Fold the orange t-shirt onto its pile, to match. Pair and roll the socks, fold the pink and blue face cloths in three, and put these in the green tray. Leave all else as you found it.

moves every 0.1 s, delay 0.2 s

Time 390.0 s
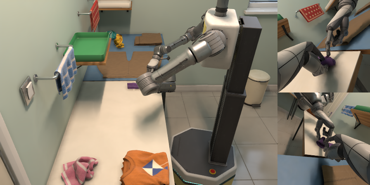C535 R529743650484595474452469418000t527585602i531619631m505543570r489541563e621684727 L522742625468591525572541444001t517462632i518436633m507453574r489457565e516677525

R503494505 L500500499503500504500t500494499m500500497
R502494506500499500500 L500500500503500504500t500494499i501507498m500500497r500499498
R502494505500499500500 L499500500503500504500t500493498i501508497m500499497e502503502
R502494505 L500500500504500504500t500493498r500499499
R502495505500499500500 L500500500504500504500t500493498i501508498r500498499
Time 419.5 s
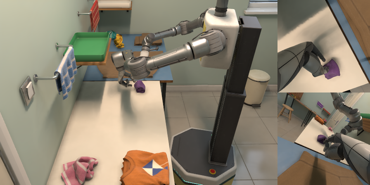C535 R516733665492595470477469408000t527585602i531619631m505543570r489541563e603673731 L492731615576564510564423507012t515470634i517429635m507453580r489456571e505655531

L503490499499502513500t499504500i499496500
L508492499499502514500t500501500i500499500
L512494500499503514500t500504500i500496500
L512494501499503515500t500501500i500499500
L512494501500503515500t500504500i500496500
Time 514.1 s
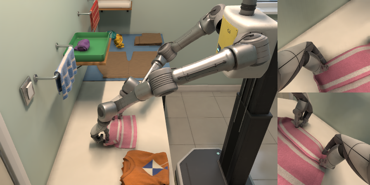C535 R469742533503599486402500479009t516533633i516569635m506547579r489543570e551670609 L457742488535593508593465504001t516462634i517438635m507453580r489456571e529631458

hold
L502500495
L502500489500500499500i500499500
L503499486
L503499487
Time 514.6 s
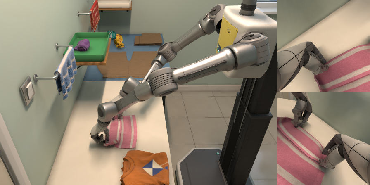C535 R469742533503599486402500479009t516533633i516569635m506547579r489543570e551670609 L457742487535593508593465504001t516462634i517438636m507453580r489456571e529631457

R502503501 L502499488
L502499488i499498500
R502502501 L502499487t500499500
L502500487
L502500487
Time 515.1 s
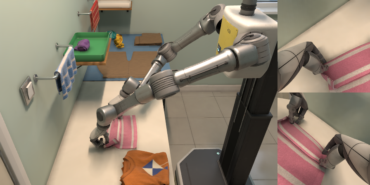C535 R469742533503599486402500479009t516533633i516570635m506547579r489543570e551670609 L457742480536593508593464504001t516462634i517437636m507453580r489456571e530631453

L503499487
L503499487e501502498
L503499487
L502499487
L502500487i499498500
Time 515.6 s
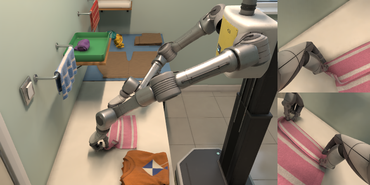C535 R469742533503599486402500479009t516533633i516570635m506547579r489543570e551670609 L457742473536593509593464503000t517462634i517437635m507453580r489456571e530631449

L502499487i499497501
L502499488
L502499493
hold
hold
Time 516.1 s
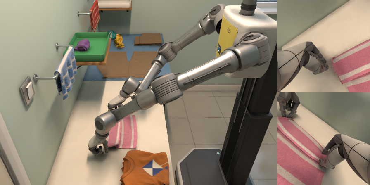C535 R469742533503599486402500479009t516533633i516570635m506547579r489543570e551669609 L457742466536593509593464503000t517462634i517437635m507453580r489456571e531631445

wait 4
Li499496501
hold
L502499500t500502500i499495501
R501497501 L504492500499500503500t500503500i499492501
R501491501 L507483500498500507500t500501500i499494501
R502486500 L510478501498500508500t499504500i499496500e502473476
R503484500 L513478503499500508500t500501500i500502499e508486470
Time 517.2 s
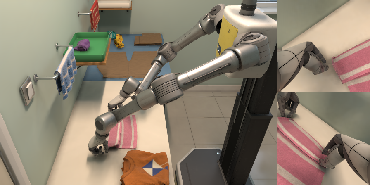C535 R469742533503599486402500479009t516533633i516570635m506547579r489543570e551669609 L457741466535594508594465504003t516463634i517434636m507453580r489456571e531629444

R510487502501501500500 L520484507499501508500t499505500i500499499
R519492504503503500500t499497500i500502500m500501501r500500501 L529492511499502507500t500501500i500501499
R525495505504504501500t499494500i500506500 L534497514499503506500t500504500i500496500
R525495505504504501500t499491500i500508500 L534498515499503506500t500501500i500498500
R525495505504504500500m500500501 L534498515499502507500t499505500i499495500
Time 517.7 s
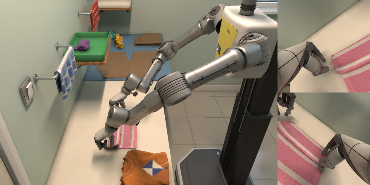C535 R473736534503599488402501481011t515532634i516570635m506547579r489543570e552669613 L465733468521598504598479503008t516467634i516432635m507453580r489456571e536621427

R524495505504503500500t500499500i500501500e506503507 L534499514500502507500t500501500i500498500
R524496505504503500500t500499500i500501500e506502507 L534499513499503506500t499504500i499495500
R524495505504504500500e506504505 L533498514499503506500t500501500i500498500
R525495505504504500500e507505504 L533498515499502506500t500504500i500496500
R524496505504504500500e507505504 L532498514499502506500t499505500i500495500
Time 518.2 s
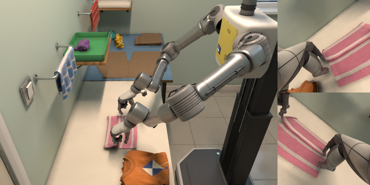C535 R485734536501600495401500487022t514524634i517577635m507547580r489543571e557672618 L482732475508600501600492499014t515471634i516428635m507453580r489456571e545626415

R515497503 L521498509499502504500
R506499502 L509500503
hold
R501500501500500500500
R501499500 L500499501
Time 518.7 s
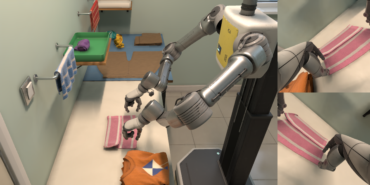C535 R494732538500600500400500493023t514523634i517578635m507547580r489543571e560674620 L494731480500600500600500495023t514476634i516422635m507453580r489456571e550631411

hold
hold
hold
hold
L500500501
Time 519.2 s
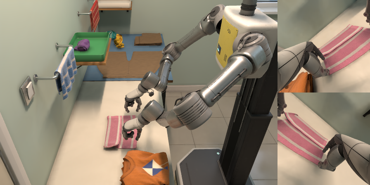C535 R494732538500600500400500493023t514523634i517578635m507547580r489543571e560674620 L493732480500600500600500495023t514476634i516422635m507453580r489456571e549631412

hold
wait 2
R502499501 L502499500
R503499501 L503499500 B502500500
R505499501 L505499500 B504500500
R507500500 L507500501 B506500500
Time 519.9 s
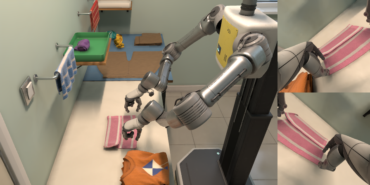C535 R494732538500600500400500493023t514523634i517578635m507547580r489543571e560674620 L493732480500600500600500495023t514476634i516422635m507453580r489456571e549631412

R508500500 L509500501e500499500 B508500500
R510499500 L511499500 B510500500
R512499501 L512499500 B512500500
R514500501 L514500501 B513500499
R515500500 L515499500 B514500499
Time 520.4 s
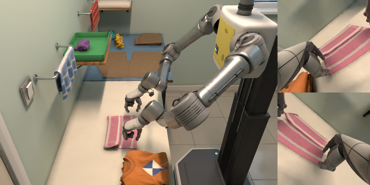C535 R494732538500600500400500493023t514523634i517578635m507547580r489543571e559675620 L494732480500600500600500495023t514476634i516422635m507453580r489456571e547631411

R516499500 L517499500 B515500500
R517498500 L517499500 B516500500
R517499501e504502504 L517499501e503501498 B516500500
R517500501 L517500501e502501498 B516500500
R516500501 L517499501 B516500500
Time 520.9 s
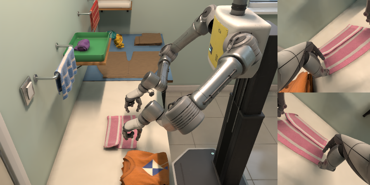C535 R494732538500600500400500493023t514523634i517578635m507547580r489543571e555678622 L494732480500600500600500495023t514476634i516422635m507453580r489456571e542633408

R517499500 L517499500 B516499499
R515499500 L515499500 B515499499
R514500500 L514499501 B514500500
R513500501 L513499501500499500500 B512500500
R512499500 L512500500 B510500500
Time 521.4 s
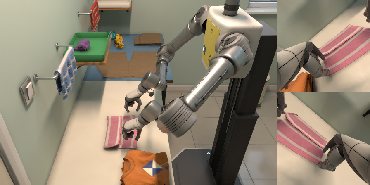C535 R494732538500600500400500493023t514523634i517578635m507547580r489543571e550680624 L493732480500600500600500495023t514476634i516422635m507453580r489456571e536634406

R510499500500499500500 L510499500 B509500500
R508499500 L508499500e499498500 B507500500
R505500501 L505500500e498498501 B505500500
R503499501 L503499501
hold
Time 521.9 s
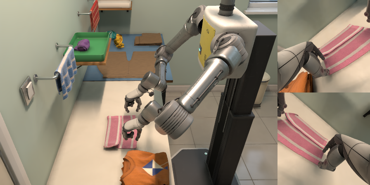C535 R494732538500600500400500492023t514523634i517578635m507547580r489543571e548681625 L493732480500600500600500496023t514476634i516422635m507453580r489456571e533635405

hold
L501499501
hold
hold
R497515502500501500500 L501516497
